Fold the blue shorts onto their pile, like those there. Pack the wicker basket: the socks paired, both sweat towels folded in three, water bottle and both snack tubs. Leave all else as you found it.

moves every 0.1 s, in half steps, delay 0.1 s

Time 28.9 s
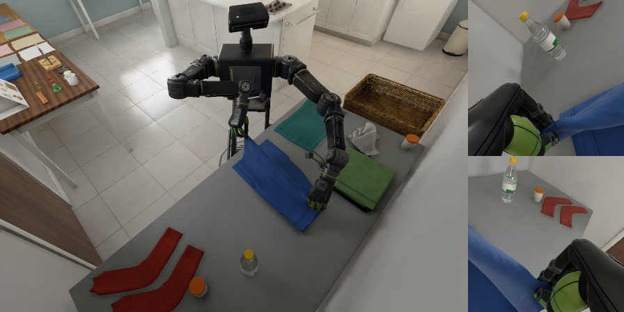C551 R504701446518597482445495416000t517533623i521547625m504544624r488547621l473549610e435645472 L569722363498598481563515576001t516468624i522451625m504452626r488453622l473451610e601673463

R528526531496500501500 L513510518493502507500
R525526531496502501500e547500490 L513508516493502507500
R524526530496502501500e550500493 L513512516492502506500
R525528528496500501500 L511512514490502507500
R525530528497500503500 L510514516490502507500
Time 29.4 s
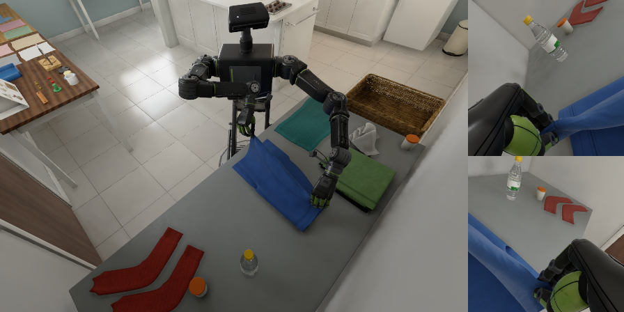C551 R511708453517596478444491417000t517533623i521548625m504544624r488547621l473549610e445645470 L572725366493597475563524574001t516467624i522451625m504452626r488453622l473451610e608676468

R523530528497502503500e542538489 L508512514490502507500
R521532527496502501500e540554489 L508514514492502508500
R521534524496502501500e540560492 L510514513492502508500
R521536524496502504500e538564493 L510516513490502507500
R520536525496502504500e540564497 L510516513490502507500
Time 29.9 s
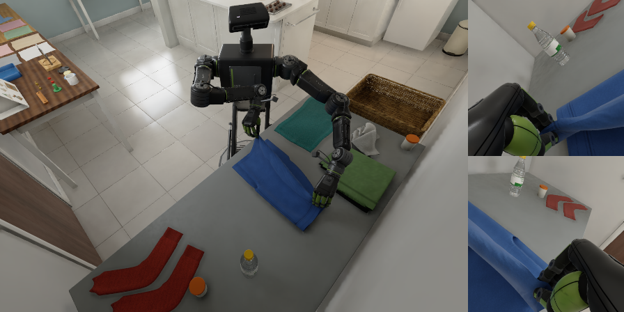C551 R517717460514596475444487418000t517533623i521548625m504544624r488547621l473549610e456656468 L575729369485593467562535570001t516467624i522451625m504452626r488453622l473451610e613683473

R518538524496502504500e540548500 L508518511489502508500
R518540521494502503500 L507518513489502508500
R518540521496502501500 L507520513490502507500
R518542521497502503500 L508520511490502507500m501513492
R518544521496502504500 L507522510490502510500
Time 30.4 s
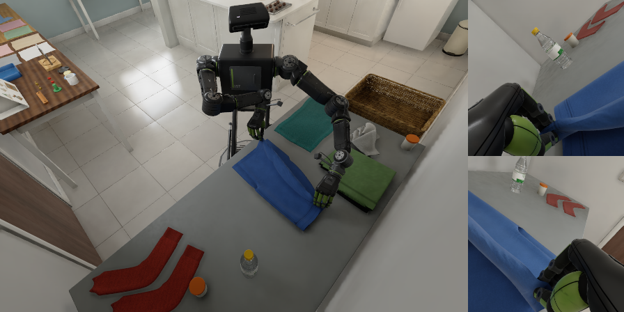C551 R523728465510595471443482420000t517533623i521548625m504544624r488547621l473549610e467668468 L577735371478588459561545565001t516467624i522451625m504452626r488453622l473451610e616690478

R516544521 L506522508490502510500e493530510
R513540518496500501500 L506520508490502507500
R510536516497502503500 L504516507492502506500
R507526510497502503500 L501512507494502503500
R504518507 L500508506496500501500
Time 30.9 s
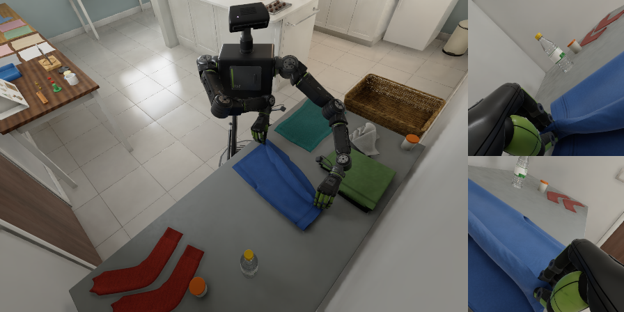C551 R527740470507594467442477422000t517533623i521548625m504544624r488547621l473549610e478676471 L579741373470582452558556560001t516467624i522451625m504452626r488453622l473451610e614699482

hold
R499502504 L499500501499500501500
hold
hold
Rt503535483 Lt504460480
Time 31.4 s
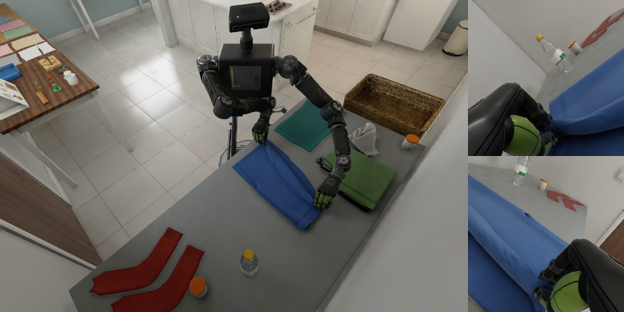C551 R528742470506594467442477422000t517533623i521548625m504544624r488547621l473549610e478677472 L580742373469581450557557559001t516467624i522451625m504452626r488453622l473451610e614700482

R497496503t502530487i498483491m501496497r499504501l498504500 L499492504501500499500t504466485i497518491m501508495r499496500l498496500
R497494503501500499500t500510497i500504500m500512501r499516502l497513502 L499490504t501488496i499497500m500490499r498482502l497487502
R499492501t498485502i500526502m499531502r499526502l498527501 L500490503503500497500t499514501i500474502m500476500r499473501l498473501
R499494501501498499500t498476502i500528501m500533501r500525500l500527500 L501492504t499524501i500471500m500471499r500475500l501470499
R499494501501498499500t498473502i499523499m501524500r501515499 L500490506503500497500t499528501i499474498m501477499r502486498
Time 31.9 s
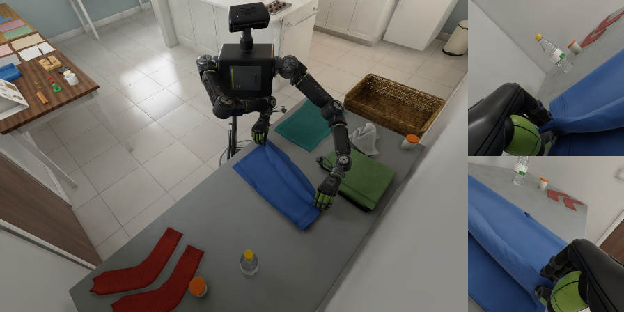C551 R528741470507594468442477422007t517535622i521556626m503557625r486562623l470562611e478676471 L580742373470582452558556559008t516465623i521443627m504441626r486437624l470437612e614699482

R499494501503500497500t500487500i500513498m501511499r501510498l502510498 L499492507t500514500r501490498l502490498
R499492501t500497500i500506499r501507499l502506499e493506499 L499490504501498499500t500503500i500496499m500496500
R499492501501500499500e493506499 L501490504503498497500
R499494501501498499500t500501500e493504499 L500490506503500497500r500498500
R499494501501498499500 L500490506503500497500t500499500
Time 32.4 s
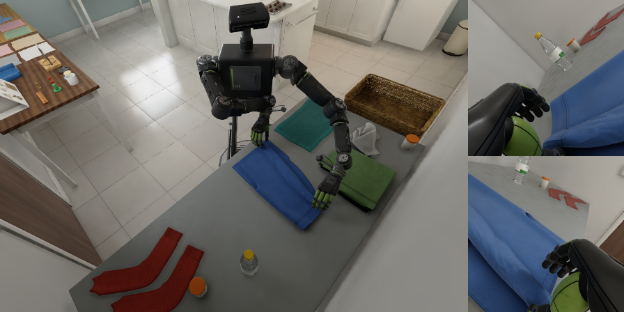C551 R528740470508595470442480421055t515511625i521582625m504582625r488582621l472584610e476677471 L580740374472584453559553561056t515489624i521418625m504418625r487418621l472416609e616697483

R499494501501500499500 L499492504
R499494501501500499500 L500490503501500499500
R499494501503500497500 L501490504503500497500
R499494501e493506499 L500490506
hold
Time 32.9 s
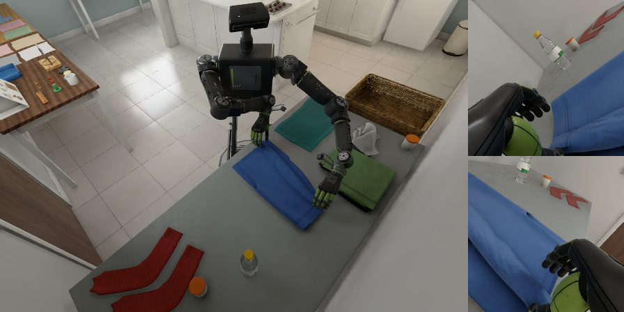C551 R528739470510595472442482420055t515512625i521582625m504582625r488582621l473584610e474676470 L581738375474586455560551562055t515488624i521418625m504418625r487418621l472416609e618694483

hold
hold
R497494500503500500500 L494492506503500497500
R496490496504500499500 L489486511508500494500
R496486493506500497500e482502496 L483480517513500490500
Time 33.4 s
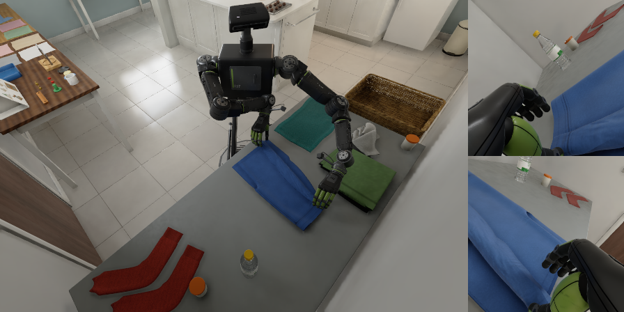C551 R528738469510596473442484420055t515512625i521582625m504582625r488582621l473584610e473677470 L580738376475587457560548563055t515488624i521418625m504418625r487418621l472416609e619691483

R494484492508500497500e476508496 L479480524517500489500
R496482487513502496500e473508496 L475478528520500486500
R497482483513502496500e473506496 L473480532521500484500
R500484480513502496500e477506497 L472482534524500484500
R500488480513502496500e479510499 L472484534524500484500
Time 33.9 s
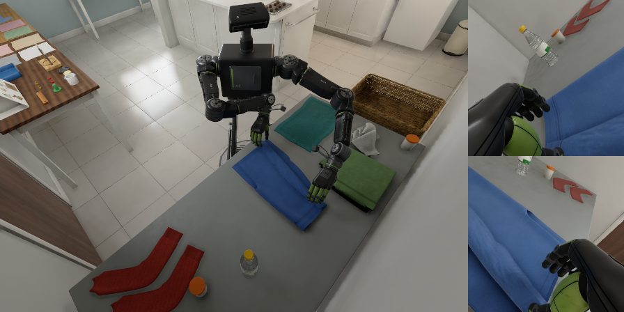C551 R528735466513597481441493420055t515512625i521582625m504582625r488582621l473584610e467678469 L576734382485594471565532569055t515488624i521418625m504418625r487418621l472416609e622681482

R503490480513502496500 L470486532524498484500
R503494480514502494500 L470490532525498483500
R506494477516502493500 L470494535525500483500
R509498475517502492500 L470498538523502483500
R514502469518504493500e496494499 L467502541523502483500e483478480
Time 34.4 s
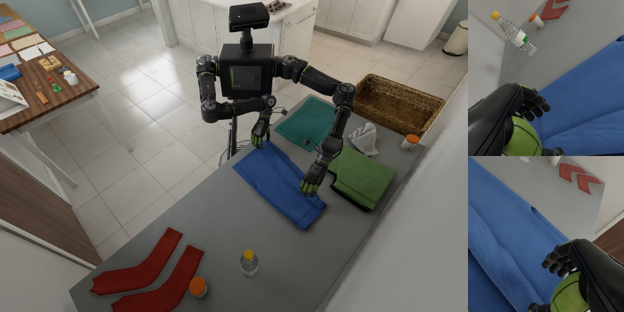C551 R530733460518598496439508421055t515512625i521582625m504582625r488582621l473584610e461679468 L569732392502600495567502574055t515488624i521418625m504418625r487418621l472416609e619671477

R518504468520506492500e506496500 L466504542523502483500
R520506466520506492500 L466506542524502484500
R518510468520506492500 L470512541524502484500
R514512475520506492500 L476514530524502482500
R510514482520506492500 L483516520523502483500
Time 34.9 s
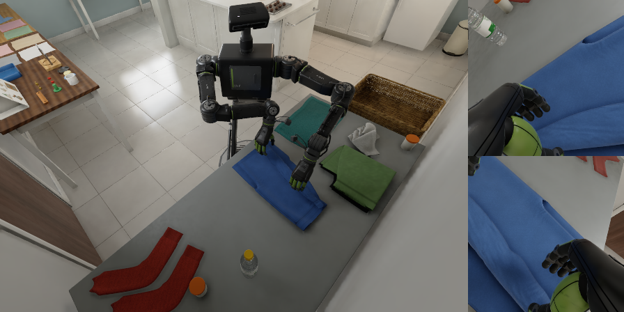C551 R535735452525596513437527427055t515512625i521582625m504582625r488582621l473584610e463680469 L562735403517597516567476570055t515488624i521418625m504418625r487418621l472416609e613668471

R504522490511504494500 L489524511514500489500
R499528499 L494532506
R499528504 L500528503
R499522504500500500500 L500520503
R499512501 L497512503
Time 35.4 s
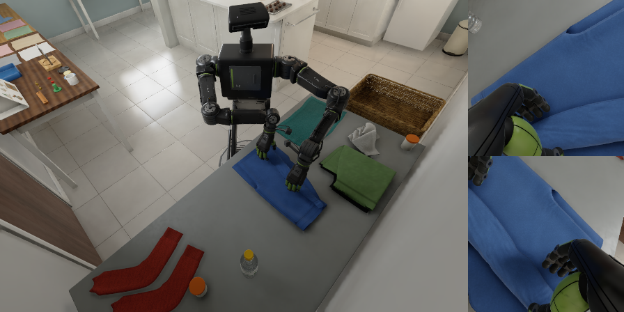C551 R536742450528594520436534431055t515512625i521582625m504582625r488582621l473584610e463684470 L560741405524594524565466568055t515488624i521418625m504418625r487418621l472416609e609670468

hold
hold
hold
R503498506501500499500 L504496504
R508498508 L507496507
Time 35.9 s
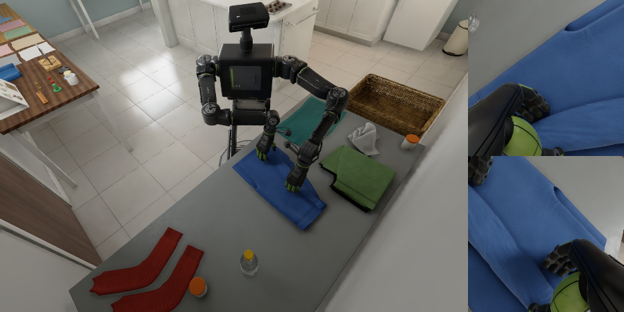C551 R537743450529594520436534431055t515512625i521582625m504582625r488582621l473584610e463684470 L560743405524594524565466568055t515488624i521418625m504418625r487418621l472416609e609671468

R514498511503498497500 L510496510501500499500
R518498516506498494500 L516496513503500497500
R521498518506498492500 L521496516503500497500
R523498520506498492500 L521498518503500497500
R524496521506496492500 L523496520503500497500
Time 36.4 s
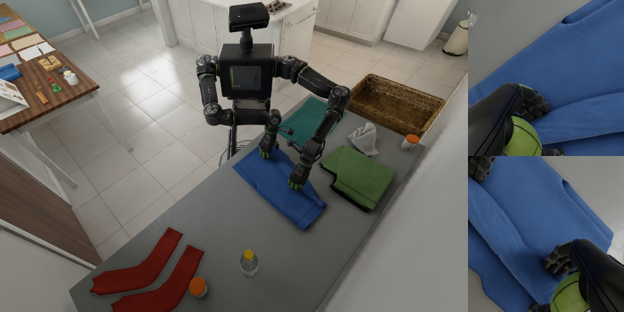C551 R542743454533591525439541432055t515512625i521582625m504582625r488582621l473584610e466685470 L565743408526593526565463567055t515488624i521418625m504418625r487418621l472416609e612670471

R523496520506494492500 L525496520504500496500
R523494520504494490500 L525496520504500496500
R525494520504494487500 L524494521504500496500
R524492521504494487500 L525492523504500496500e514490511
R521492521506492489500 L527494521504500496500
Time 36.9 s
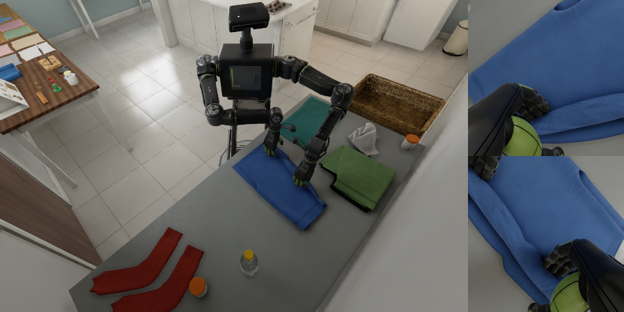C551 R549742459540586531447549431055t515512625i521582625m504582625r488582621l473584610e467687471 L572742414529591530563459566055t515488624i521418625m504418625r487418621l472416609e617669474

R521492521504492487500 L527494521504500496500
R521492521504492487500 L524492521504500496500
R520492520504492487500 L524492521
R518492521504492487500 L523492523504500496500
R520492523504492487500 L525490523504500496500
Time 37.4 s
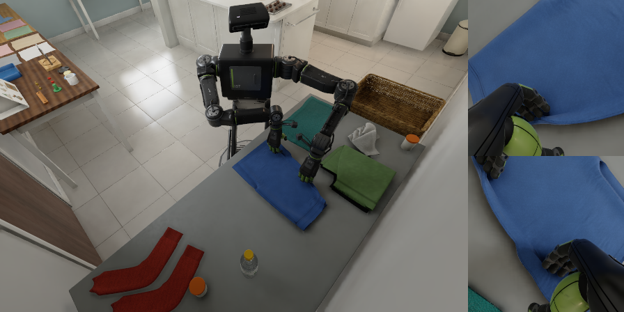C551 R555740465547580538459558430055t515512625i521582625m504582625r488582621l473584610e467690472 L580741419532589533562454564055t515488624i521418625m504418625r487418621l472416609e621668478

R518490521504492487500 L523490523504500496500
R517490520503492486500 L523490520
R514492517504492487500 L517492517503500497500
R511494514503494492500 L511492514503500497500
R506496508503496494500 L507494510
